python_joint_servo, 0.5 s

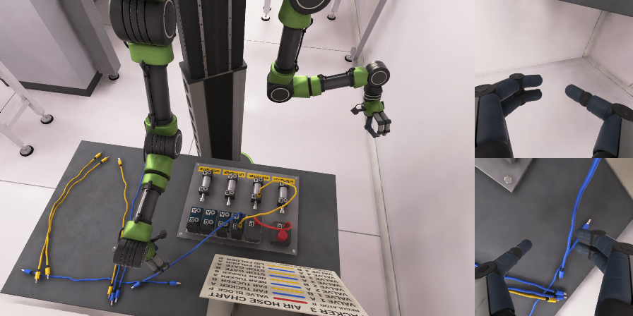R joints 32 11 79 -13 -113 -49, 446 -427 69, 22 20 -96, 95 17 25, 64, tips 0 -42 141, 12 39 142, -12 39 142. L joints 63 -9 120 20 -99 -74, 384 479 244, 87 -17 -47, -44 21 -88, 31, tips 0 24 129, 12 -24 130, -12 -24 130. Torso joints 779. Base. Camera 711 -266 1073, -46 22 -86, 39 92 2
right.servo_j([0.553, 0.195, 1.371, -0.220, -1.977, -0.850])
right.gripper.move(0.064)
right.move_thumb(0.000, -0.042, 0.141)
right.move_index(0.012, 0.039, 0.142)
right.move_middle(-0.012, 0.039, 0.142)
left.servo_j([1.107, -0.153, 2.088, 0.353, -1.732, -1.284])
left.gripper.move(0.031)
left.move_thumb(0.000, 0.024, 0.129)
left.move_index(0.012, -0.024, 0.130)
left.move_middle(-0.012, -0.024, 0.130)
torso.move(0.779)
base.move(0.000, 0.000, 0.000)

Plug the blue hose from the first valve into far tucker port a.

right.servo_j([0.576, 0.307, 1.178, -0.127, -1.961, -0.721])
right.gripper.move(0.041)
right.move_thumb(0.000, -0.028, 0.130)
right.move_index(0.012, 0.028, 0.131)
right.move_middle(-0.012, 0.027, 0.131)
left.servo_j([1.110, -0.154, 2.089, 0.354, -1.733, -1.286])
left.move_thumb(0.000, 0.024, 0.130)
